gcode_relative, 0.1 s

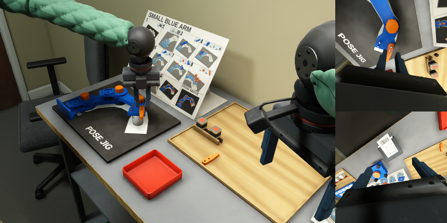R 525 -331 299, 0 0 -100, 32 95 0, 110. L 673 226 105, 0 -1 -100, 77 -64 0, 23. Base. Camera 160 -435 663, 56 59 -58, 73 -68 1

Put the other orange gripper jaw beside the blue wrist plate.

T2 G91 G1 X2.1 Y-13.0 Z1.2 A0.0 B0.0 C6.2 S26.4
